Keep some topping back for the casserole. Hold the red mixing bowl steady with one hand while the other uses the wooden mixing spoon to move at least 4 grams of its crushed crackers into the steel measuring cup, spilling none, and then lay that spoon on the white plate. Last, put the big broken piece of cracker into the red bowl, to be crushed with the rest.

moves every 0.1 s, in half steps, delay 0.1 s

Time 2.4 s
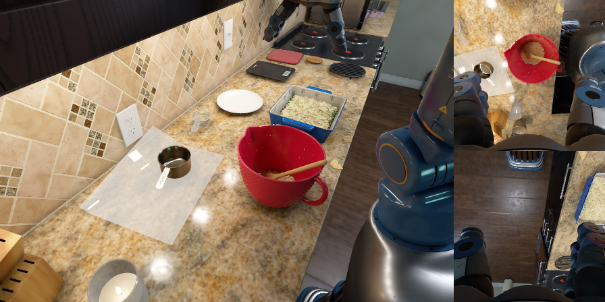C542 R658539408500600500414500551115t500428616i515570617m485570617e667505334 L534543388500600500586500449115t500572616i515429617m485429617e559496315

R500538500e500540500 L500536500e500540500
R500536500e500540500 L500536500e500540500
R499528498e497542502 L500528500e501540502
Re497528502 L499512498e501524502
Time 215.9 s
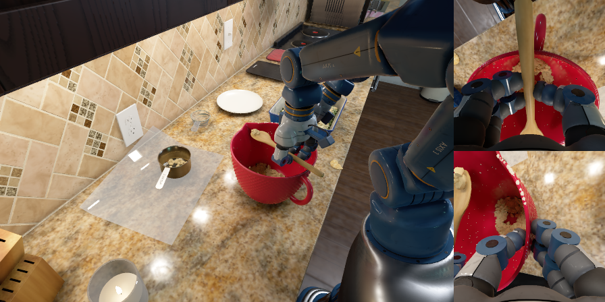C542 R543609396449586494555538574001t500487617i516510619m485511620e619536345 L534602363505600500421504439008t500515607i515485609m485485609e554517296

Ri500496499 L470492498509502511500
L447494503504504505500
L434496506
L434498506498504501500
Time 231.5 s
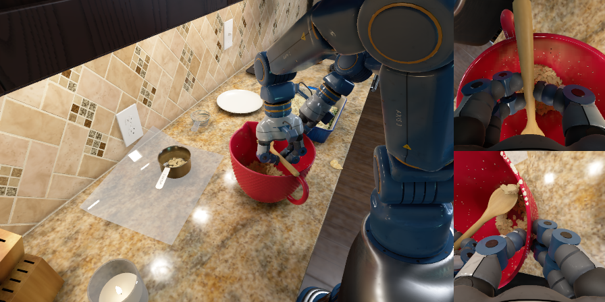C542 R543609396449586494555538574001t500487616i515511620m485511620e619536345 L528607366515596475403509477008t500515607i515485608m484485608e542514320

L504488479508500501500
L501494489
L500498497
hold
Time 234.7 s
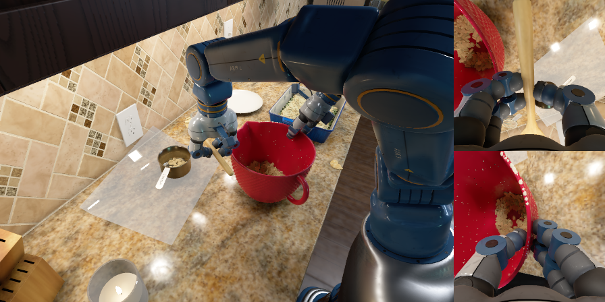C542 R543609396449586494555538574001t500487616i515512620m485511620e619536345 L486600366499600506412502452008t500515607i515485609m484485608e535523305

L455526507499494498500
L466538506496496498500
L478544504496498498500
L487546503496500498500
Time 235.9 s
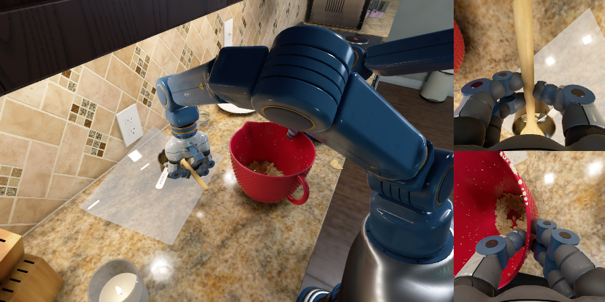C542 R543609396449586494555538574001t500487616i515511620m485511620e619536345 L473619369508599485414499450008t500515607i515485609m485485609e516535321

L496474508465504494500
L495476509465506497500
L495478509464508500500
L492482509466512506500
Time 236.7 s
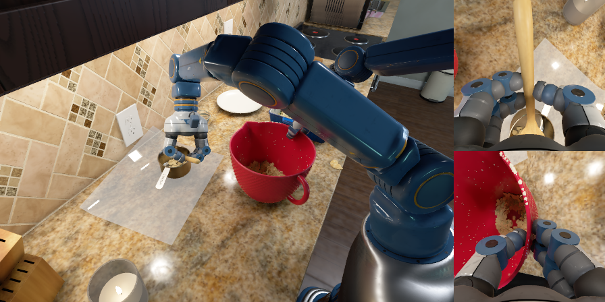C542 R543609396449586494555538574001t500487616i515511620m485511620e619536345 L470611373497579439409473469008t500515607i515485609m485485609e511541344

L495490509476516511500
L495492506482514509500
L496494505485510507500
L497496502486508505500
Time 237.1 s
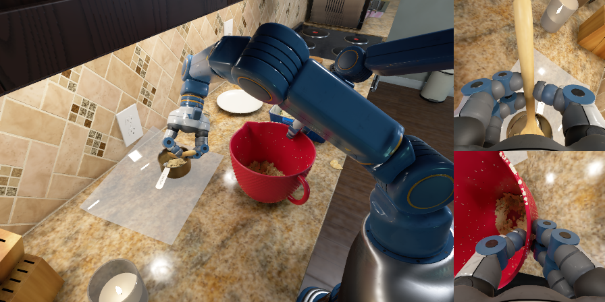C542 R543609396449586494555538574001t500487616i515511620m485511620e619536345 L468609374484567428409462485008t500515607i515485609m485485609e512542351

L498496501491506505500
L498498501494502502500
hold
L500500500500500500500
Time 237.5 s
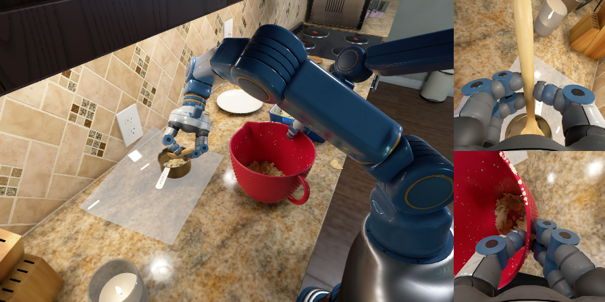C542 R543609396449586494555538574001t500487616i515511620m485511620e619536345 L468609375480562424409459490008t500515607i515485609m485485609e512544354

L502498499
hold
hold
L503498498509496498500
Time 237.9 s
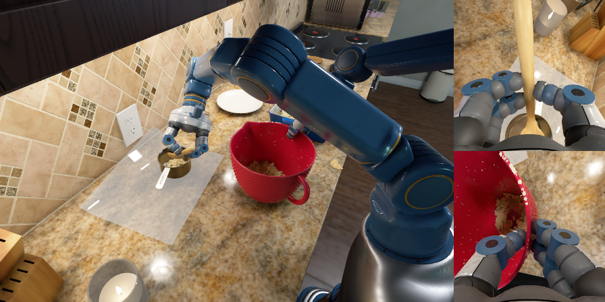C542 R543609396449586494555538574001t500487616i515511620m485511620e619536345 L468609375480562424409459490008t500515607i515485609m485485609e512544354

L505498496516492495500
L507496492524488494500
L510496490529486492500
L511496489533484490500
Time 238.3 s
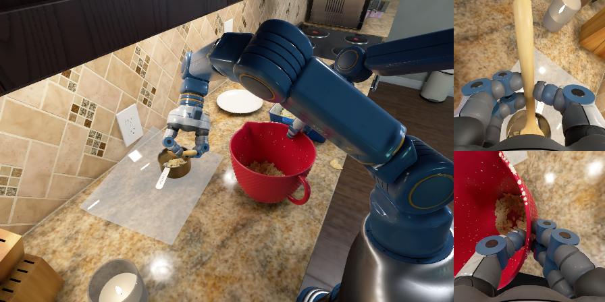C542 R543609396449586494555538574001t500487616i515511620m485511620e619536345 L469608374488573432409465479008t500515607i515485609m485485609e512541350

L511496489534484491500
L514494489535486493500
L519490488535486493500e530458457
L526484485535490496500e543448454
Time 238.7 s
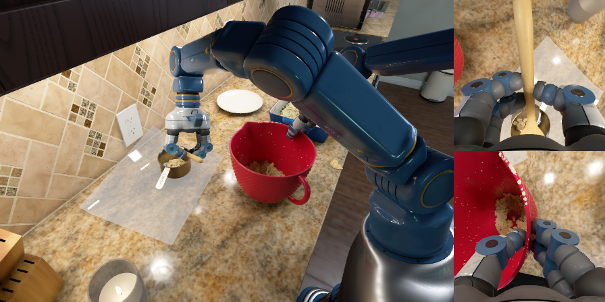C542 R543609396449586494555538574001t500487616i515511620m485511620e619536345 L472607371499588453410478461008t500515607i515485609m485485609e515534340

L536478485537494499500m499507495e556442449
L545476483537496502500e565446440
L549474482535496503500e563456428
L568472483531492501500e563464421
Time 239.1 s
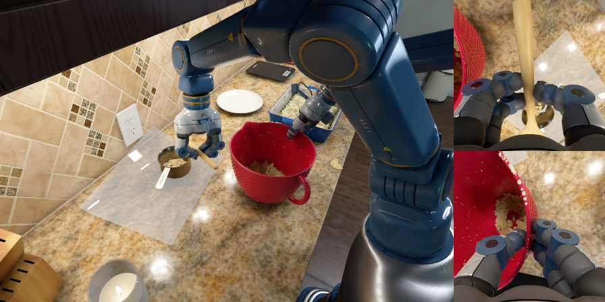C542 R543609396449586494555538574001t500487616i515511620m485511620e619536345 L480603368501598478412490453008t500515607i515485609m484485608e527523329

L586472484526486498500e560476415
L598476489517482492500
L605482495506478488500
L606486496502476486500
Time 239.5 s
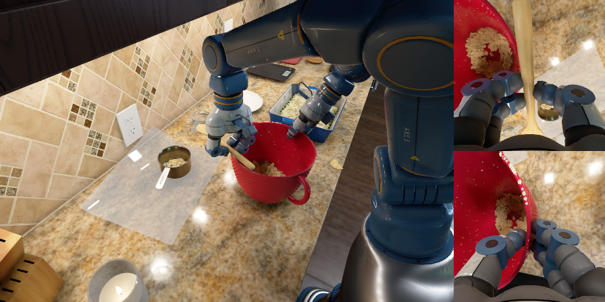C542 R543609396449586494555538574001t500487616i515511620m485511620e619536345 L500598365505600495418501443008t500515607i515485609m484485608e540517312

L606486496499476486500
L608484495499476486500
L605486495501476484500
L588490495493480478500
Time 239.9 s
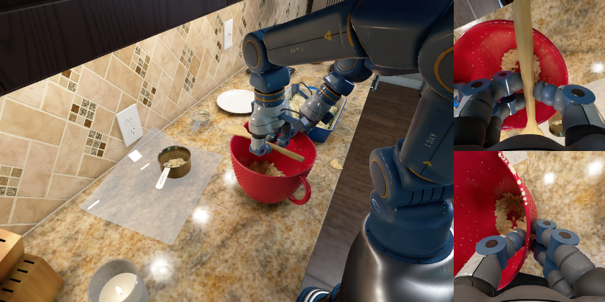C542 R543609396449586494555538574001t500487616i515511620m485511620e619536345 L523595365515599497430508429008t500515607i515485609m484485608e549515304

L565494495483486472500
L536498497477492470500
Ri500495497m499497498 L512502496477496470500
L502504496477500470500
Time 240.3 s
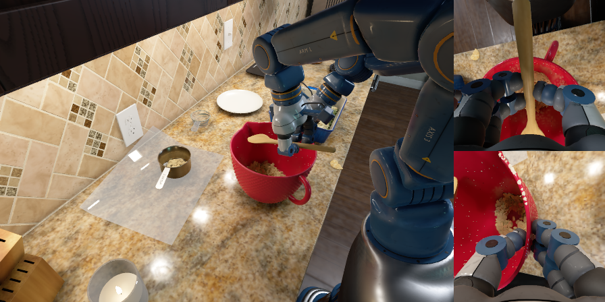C542 R543609396449586494555538574001t500487616i515511620m485511620e619536345 L535594364534593487439511422008t500515607i515485609m484485608e550514306

L502506496475502471500
L500508497475502471500
L500510497475502471500
L500510497479500476500
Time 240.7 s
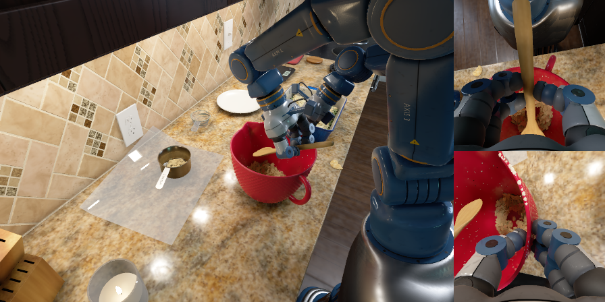C542 R543609396449586494555538574001t500487616i515511620m485512620e619536345 L535596363554579470441510420008t500515607i515485609m484485608e545512323

L499512498482500481500
L500512497484500482500
L500512500484500482500e554518673
L498514501484500482500e542542668
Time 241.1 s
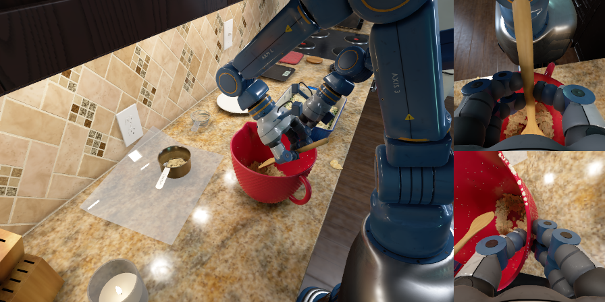C542 R543609396449586494555538574001t500487616i515511620m485512620e619536345 L535598363565565460442508419008t500515607i515485609m484485608e547511349

L499520498481500479500e511558631
L498522497479502476500e490568607
L499524496479500473500e480576592
L498526501485500481500
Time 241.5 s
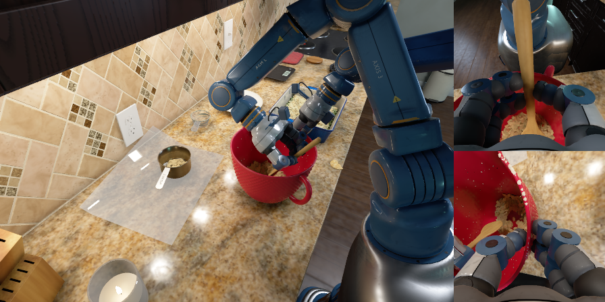C542 R543609396449586494555538574001t500488616i515511620m485512620e619536345 L535603363574546452443506418008t500515607i515485609m484485608e552523380

L497528502
L496526501499500498500
L497524502500500500500
L498522504507500509500i500508495m501507496
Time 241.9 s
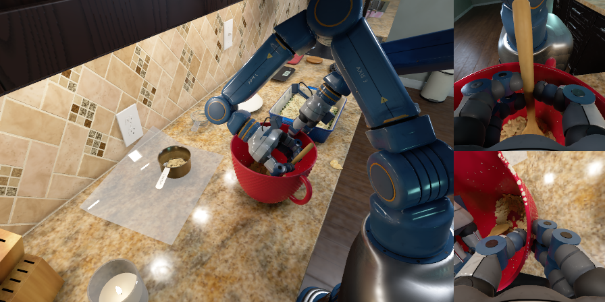C542 R543609396449586494555538574001t500488616i515511620m485512620e619536345 L534609363577539450444505417008t500515607i515485609m484485608e548533390

L502520503517500522500
L502518503522500526500
L498518507522500526500
L491518512520500522500
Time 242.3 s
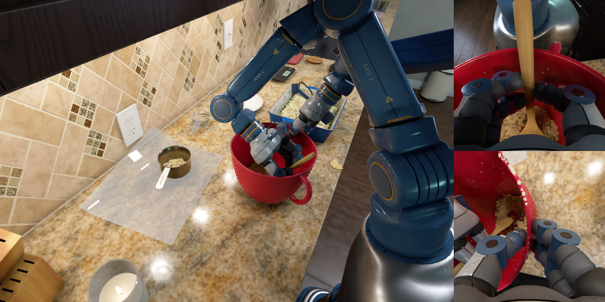C542 R544609396449586494555538574001t500487616i515511620m485512620e619536345 L534613364570556456443507418008t500515607i515485609m484485609e550529386

L487516515516500521500e511480481
L485514519514500517500
L485514519513500513500
L485506514513500513500
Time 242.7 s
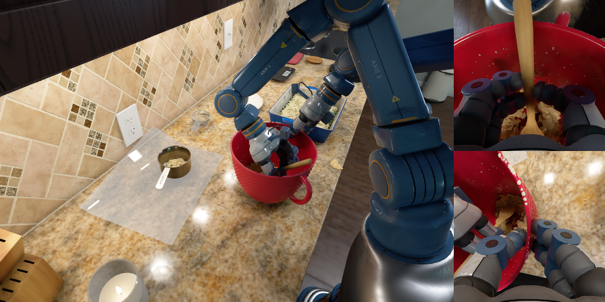C542 R544609396449586494555538574001t500488616i515511620m485512620e619536345 L532617368561570463442509419008t500515607i515485609m485485609e552524381

L487494510512500516500
L492484503515500519500
L497480500516500518500
L500480497515500516500t500492495i500508495m500507495
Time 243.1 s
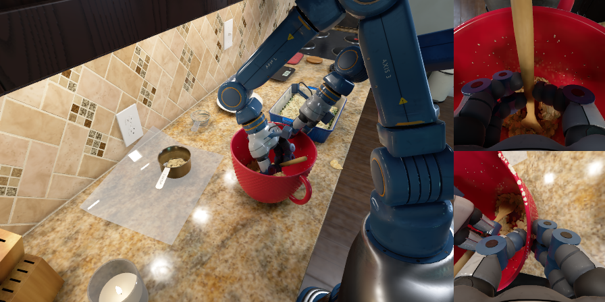C542 R543609396449586494555538574001t500487616i515511620m485512620e619536345 L530615370552580471440510420007t500514607i515485609m485486609e553518373

L500482497515500516500e447470321
Rt500504498m500496499 L500484497515500516500e445492322
L498480497516500518500
L502478499518500519500
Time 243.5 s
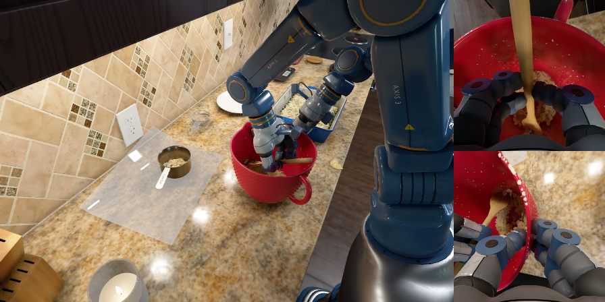C542 R543609396449586494555538574001t500487616i515511620m485512620e619536345 L529612369541589481439512422006t500514607i515485609m485486609e545511339

L505480496516500521500
L511480489514500517500
L521480484511500511500
L522482483509500508500
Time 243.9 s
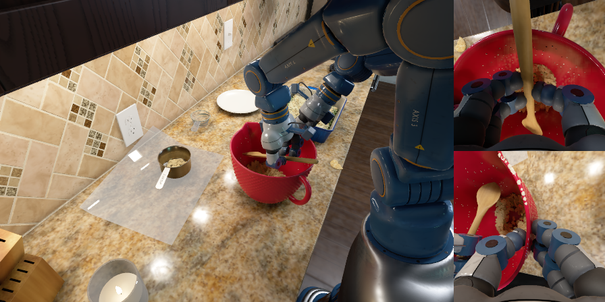C542 R543609396449586494555538574001t500487616i515511619m485511621e619536345 L531607368528596492437512423006t500514607i515485609m485486609e546512318

L517488486505500506500t500494496i500509494m499508494
L511492494502500503500
hold
L500500500
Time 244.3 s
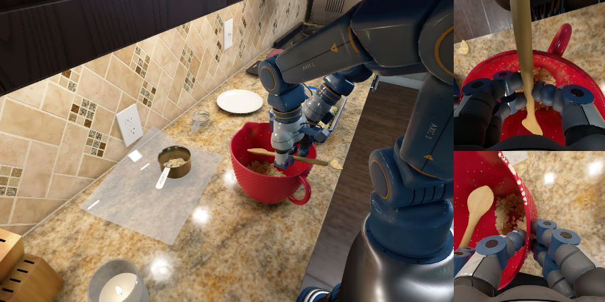C542 R543609396449586494555538574001t500487616i515511619m485511620e619536345 L535605365524597496437513424006t500514607i515485609m485486609e551513308

hold
hold
L503498500498498494500
L504498502495494486500
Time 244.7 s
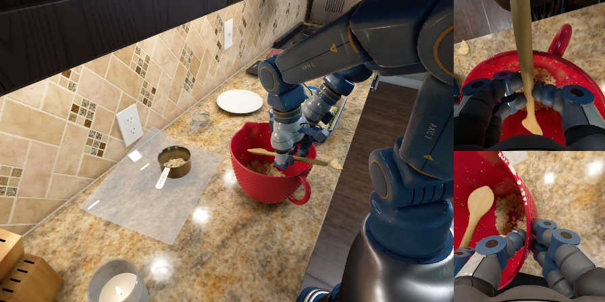C542 R543609396449586494555538574001t500487616i515511619m485511620e619536345 L535605365525597495437513423006t500514607i515485609m485486609e551513308

L507500502493492478500
L508502504492490471500
L508502504490488467500
L508502504490488467500
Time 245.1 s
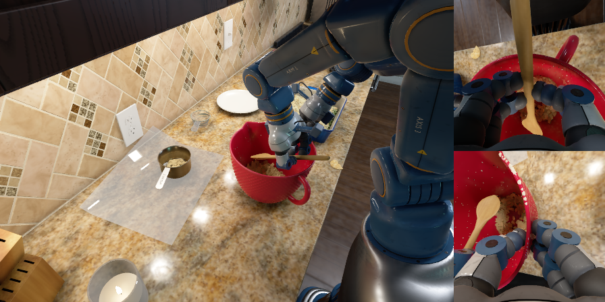C542 R543609396449586494555538574001t500487616i515511619m485511620e619536345 L536605366543590492445519419006t500514607i515485609m485486609e547513314

L508504504491486466500
L508508504491486466500
L508512504491486469500
L506514505491484472500
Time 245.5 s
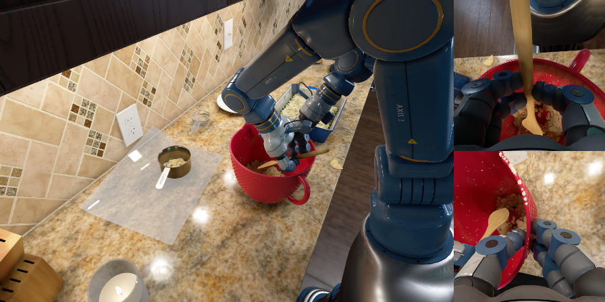C542 R543609396449586494555538574001t500487616i515511619m485511620e619536345 L538606367565575492460525412006t500514607i515485609m485486609e541514326

L504518505493486478500
L500524503496492485500
L494526502
L492526503501498502500
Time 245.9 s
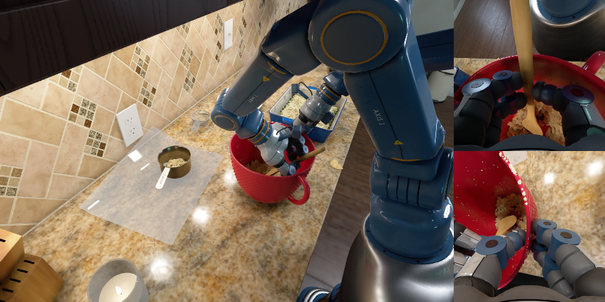C542 R543609396449586494555538574001t500487616i515511619m485511620e619536345 L538611368576564494471526408006t500514607i515485609m485486609e532519331

L495520504504498505500
L497514502505500506500
L498506501505500506500i500509493
L500502500
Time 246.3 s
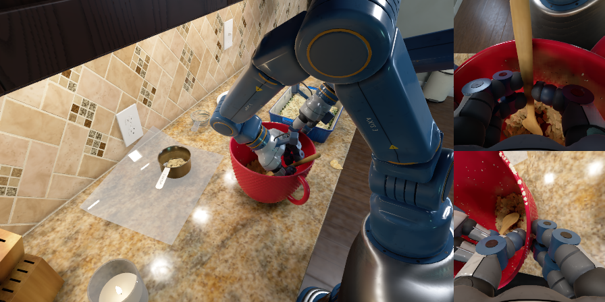C542 R543609396449586494555538574001t500487616i515511619m485511620e619536345 L537615369574567497471528409006t500514607i515485609m485486609e528522329

hold
hold
Lt500495497i500508494m499507495
Lt500498499i500504498m500503498
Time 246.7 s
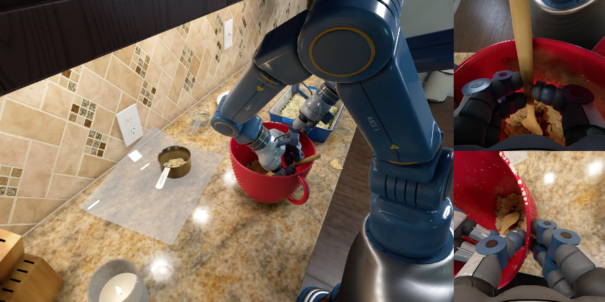C542 R543609396449586494555538574001t500487616i515511619m485511620e619536345 L537615369574567497471528409006t500514607i515485609m485486609e529521329

Lt500501500i500499500m500499500
Lt500501500
Lt500502500i500498500m500498500
Lt500502500i500498500m500497500
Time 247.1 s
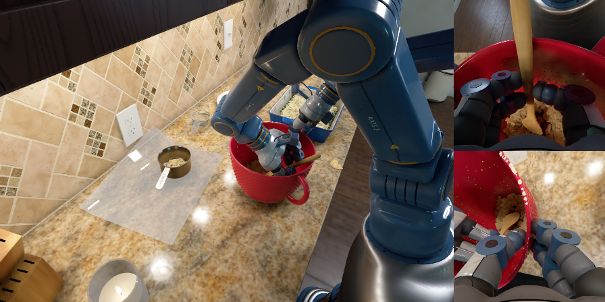C542 R543609396449586494555538574001t500487616i515511619m485511620e619536345 L537615369574567497471528409009t500516607i515483610m485485609e529521329

Rt500506497i499496498m501497498 Lt500503500i500497500m500497500
hold
Lt500502500i500499500
Lt500502500
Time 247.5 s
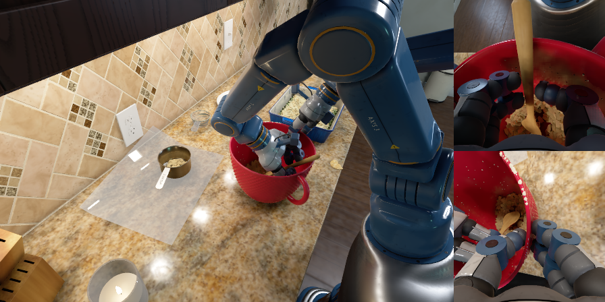C542 R543609396449586494555538574001t500487616i515511619m485511620e619536345 L537615369574567497471528409014t500518607i515481610m485482609e529521329

hold
hold
Lt500501501
hold
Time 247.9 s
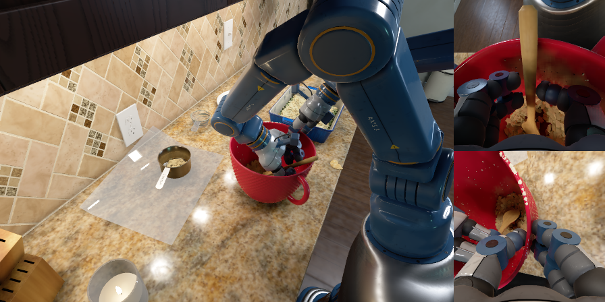C542 R543609396449586494555538574001t500487616i515511619m485511620e619536345 L537615369574567497471528409016t500520607i515481610m485482609e529521329

hold
L500500500496506501500m500499500
L500500500490512500500
L500500500484516502500
